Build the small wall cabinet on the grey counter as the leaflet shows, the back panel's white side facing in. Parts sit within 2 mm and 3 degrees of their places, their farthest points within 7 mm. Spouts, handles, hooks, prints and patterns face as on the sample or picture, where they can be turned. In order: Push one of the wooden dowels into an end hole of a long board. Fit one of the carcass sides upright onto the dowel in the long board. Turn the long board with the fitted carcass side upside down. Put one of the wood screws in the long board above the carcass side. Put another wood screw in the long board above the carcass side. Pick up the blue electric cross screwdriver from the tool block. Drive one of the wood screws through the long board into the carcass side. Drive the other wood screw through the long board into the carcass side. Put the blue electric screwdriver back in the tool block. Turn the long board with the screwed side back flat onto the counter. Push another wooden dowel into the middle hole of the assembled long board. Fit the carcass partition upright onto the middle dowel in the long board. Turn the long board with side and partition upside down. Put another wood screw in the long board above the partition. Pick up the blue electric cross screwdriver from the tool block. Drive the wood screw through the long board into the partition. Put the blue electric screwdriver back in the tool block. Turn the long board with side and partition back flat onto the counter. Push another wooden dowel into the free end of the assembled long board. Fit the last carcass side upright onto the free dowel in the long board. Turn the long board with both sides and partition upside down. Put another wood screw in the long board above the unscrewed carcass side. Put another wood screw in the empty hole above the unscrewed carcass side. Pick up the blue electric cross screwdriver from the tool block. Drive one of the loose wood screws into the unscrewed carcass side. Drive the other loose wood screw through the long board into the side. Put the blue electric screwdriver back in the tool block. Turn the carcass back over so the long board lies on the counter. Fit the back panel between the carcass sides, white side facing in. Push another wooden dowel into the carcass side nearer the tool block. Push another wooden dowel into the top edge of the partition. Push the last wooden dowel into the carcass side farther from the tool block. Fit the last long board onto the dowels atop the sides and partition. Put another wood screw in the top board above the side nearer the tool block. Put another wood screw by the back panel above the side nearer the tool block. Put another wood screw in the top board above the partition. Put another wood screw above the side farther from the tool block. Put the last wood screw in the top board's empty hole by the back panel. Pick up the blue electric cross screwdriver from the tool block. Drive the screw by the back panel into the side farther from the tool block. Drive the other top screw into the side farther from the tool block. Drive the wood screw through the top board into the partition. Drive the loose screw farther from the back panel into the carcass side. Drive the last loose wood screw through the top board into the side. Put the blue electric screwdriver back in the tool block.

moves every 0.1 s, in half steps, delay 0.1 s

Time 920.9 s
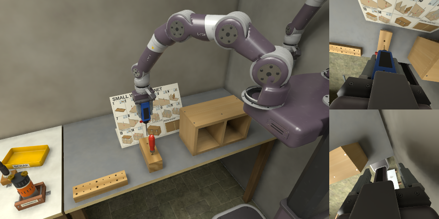C535 R656621509500600500599500517080e661508469 L474648451501600498592500538046e515539428

hold
hold
hold
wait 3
L504494499
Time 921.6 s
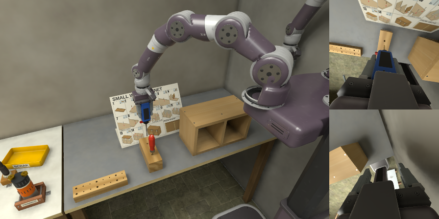C535 R656621509500600500599500517080e661508469 L474648451501600498592500538046e515540428

hold
hold
L504496499
hold
L502504500
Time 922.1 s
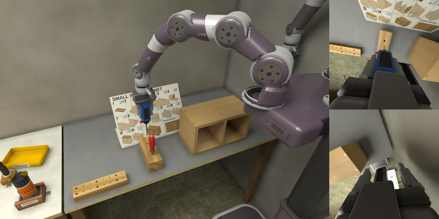C535 R656621509500600500599500517080e661508469 L475648451501600498592500538046e515540428

L502520501
L501534504
L499544504
L499542504502500501500
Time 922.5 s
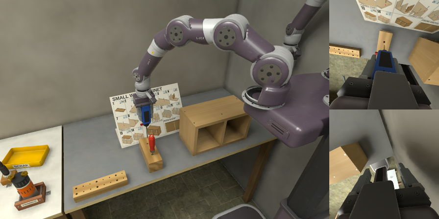C535 R656621509500600500599500517080e661508469 L474654452502600497592500538046e514544428

L500536502
L502526500
L504518499
L502512500
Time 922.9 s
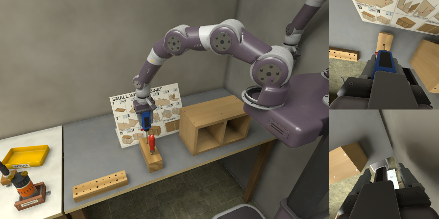C535 R656621509500600500599500517080e661508469 L474662452501600498592499538046e513551429

L502510500
L503506497
hold
L502496500
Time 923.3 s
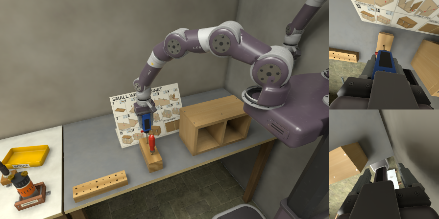C535 R656621509500600500599500517080e661508469 L474665452501600498592500538046e513554429

hold
hold
L504506499
L504520499
L502532500
